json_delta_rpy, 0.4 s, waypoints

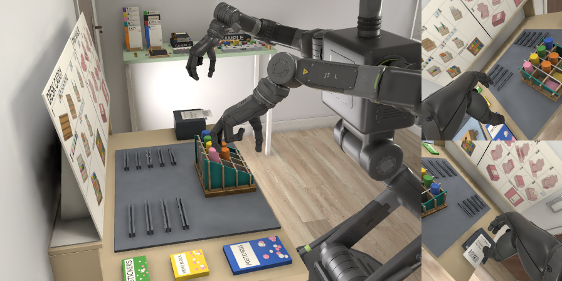R 453 -304 240, 0 0 -100, 96 26 0, 38, tips 15 20 124, 23 73 125, 6 74 126, -10 40 66, -21 39 59. L 462 233 223, 0 -1 -100, -95 32 0, 80, tips 15 0 125, 24 -94 125, 7 -94 126, -10 -40 66, -21 -39 60. Base. Camera 693 1106 676, -17 -88 -44, -98 19 -2

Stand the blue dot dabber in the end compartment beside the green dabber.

{"right": {"position": {"x": -0.4, "y": 0.4, "z": 0.2}, "thumb": {"thumb_x": 0.1, "thumb_y": 0.6, "thumb_z": 0.0}, "index": {"index_x": 0.4, "index_y": 0.2, "index_z": 0.0}, "middle": {"middle_x": 0.0, "middle_y": -0.1, "middle_z": 0.0}, "ring": {"ring_x": 0.0, "ring_y": 0.0, "ring_z": -0.1}, "little": {"little_x": 0.4, "little_y": 0.0, "little_z": 0.2}}, "left": {"position": {"x": -10.4, "y": 92.4, "z": 16.2}, "rotation": {"roll": 0.3, "pitch": 0.1, "yaw": 3.5}, "thumb": {"thumb_x": 0.1, "thumb_y": -0.9, "thumb_z": 0.0}, "index": {"index_x": -0.1, "index_y": 0.5, "index_z": -0.1}, "middle": {"middle_x": -0.1, "middle_y": 0.1, "middle_z": -0.3}, "ring": {"ring_x": 0.0, "ring_y": 0.0, "ring_z": -0.6}, "little": {"little_x": 0.2, "little_y": 0.0, "little_z": 0.0}}}
